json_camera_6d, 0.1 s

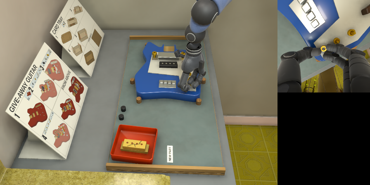R 223 -25 1282, 5 74 67, 69 -51 52, 7, tips 0 -18 159, 15 15 161, -15 8 160. Base. Camera 911, -5 -74 -67
{"arm": {"position": [0.223, -0.025, 1.282], "rotation": [-0.726, -0.431, 0.536, 0.686, -0.512, 0.518], "gripper": 0.007, "thumb": [0.000, -0.018, 0.159], "index": [0.015, 0.015, 0.161], "middle": [-0.015, 0.008, 0.160]}, "base": [0.000, 0.000, 0.000]}

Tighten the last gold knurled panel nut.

{"arm": {"position": [0.222, -0.024, 1.282], "rotation": [-0.649, -0.481, 0.589, 0.759, -0.462, 0.459], "gripper": 0.003, "thumb": [0.000, -0.015, 0.157], "index": [0.015, 0.012, 0.160], "middle": [-0.015, 0.010, 0.159]}, "base": [0.000, 0.000, 0.000]}
